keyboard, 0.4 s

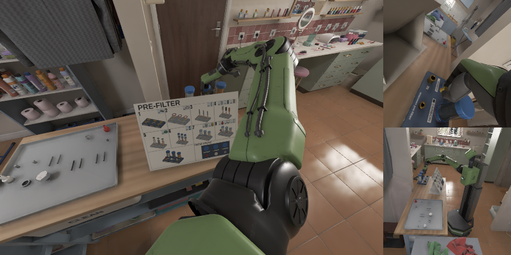R 80 415 626, -10 99 5, -99 -9 -10, 3, tips 15 33 124, 16 57 125, 6 45 62, -10 43 56. Base. Head -49 48. Camera 563, 0 75 66, 100 0 0

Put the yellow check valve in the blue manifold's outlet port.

> d84 f25 w11 i7 q4 l1 x3
